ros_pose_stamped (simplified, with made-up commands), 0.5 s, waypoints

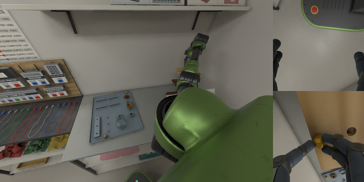R 294 -942 1123, 0 -1 -100, -63 78 0, 11, tips 0 -15 145, 12 14 146, -12 12 146. L 74 220 619, 13 0 -99, -99 0 -13, 126, tips 0 75 145, 12 -74 147, -12 -74 147. Base. Head -47 41. Camera 88 -64 1492, 52 -55 -65, -73 -68 0
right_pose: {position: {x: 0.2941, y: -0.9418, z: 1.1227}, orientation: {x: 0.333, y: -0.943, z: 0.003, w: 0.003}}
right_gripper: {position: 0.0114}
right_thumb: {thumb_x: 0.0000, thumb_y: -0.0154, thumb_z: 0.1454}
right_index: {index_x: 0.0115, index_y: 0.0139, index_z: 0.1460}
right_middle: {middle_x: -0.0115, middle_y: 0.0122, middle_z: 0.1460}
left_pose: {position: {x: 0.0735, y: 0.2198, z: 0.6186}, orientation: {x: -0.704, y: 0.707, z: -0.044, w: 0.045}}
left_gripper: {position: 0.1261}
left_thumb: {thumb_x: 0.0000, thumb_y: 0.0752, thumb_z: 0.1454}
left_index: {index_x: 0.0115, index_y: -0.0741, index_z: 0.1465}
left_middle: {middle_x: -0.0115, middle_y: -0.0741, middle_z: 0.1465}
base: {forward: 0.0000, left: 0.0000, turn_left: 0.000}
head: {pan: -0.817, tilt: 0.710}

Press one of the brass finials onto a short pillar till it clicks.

right_pose: {position: {x: 0.2933, y: -0.9415, z: 1.1108}, orientation: {x: 0.333, y: -0.943, z: 0.003, w: 0.003}}
right_gripper: {position: 0.0004}
right_thumb: {thumb_x: 0.0000, thumb_y: 0.0046, thumb_z: 0.1361}
right_index: {index_x: 0.0115, index_y: -0.0029, index_z: 0.1383}
right_middle: {middle_x: -0.0115, middle_y: -0.0027, middle_z: 0.1395}
left_pose: {position: {x: 0.0735, y: 0.2201, z: 0.6187}, orientation: {x: -0.704, y: 0.707, z: -0.044, w: 0.044}}
base: {forward: -0.0001, left: 0.0002, turn_left: 0.000}
